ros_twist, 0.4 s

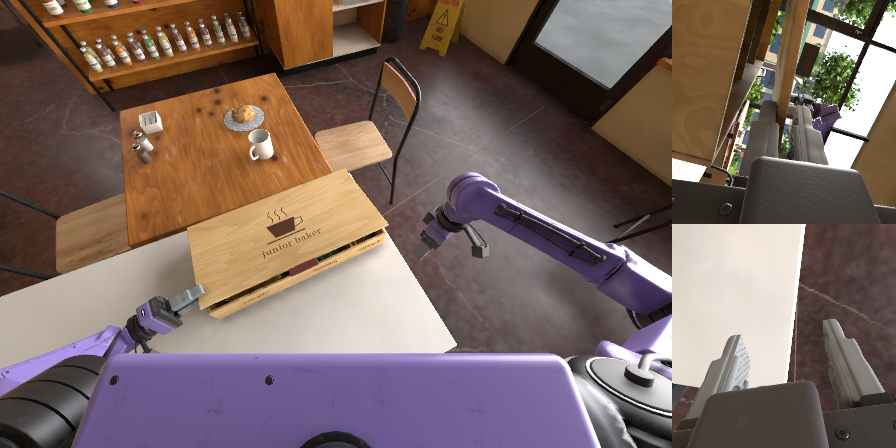R 399 -233 164, -5 12 -99, 63 -76 -13, 60. L 292 345 117, 59 -81 -3, 12 6 99, 14. Base. Head 0 60. Camera 117 1 777, 50 0 -87, 0 -100 0

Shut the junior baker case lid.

right_twist: {linear: {x: 0.000, y: 0.000, z: 0.000}, angular: {x: 0.00, y: 0.00, z: 0.00}}
right_gripper: {position: 0.060}
left_twist: {linear: {x: -0.002, y: 0.001, z: -0.013}, angular: {x: 0.02, y: -0.04, z: 0.00}}
left_gripper: {position: 0.013}
cmd_vel: {linear: {x: 0.000, y: 0.000}, angular: {z: 0.000}}
head: {pan: 0.00, tilt: 0.00}
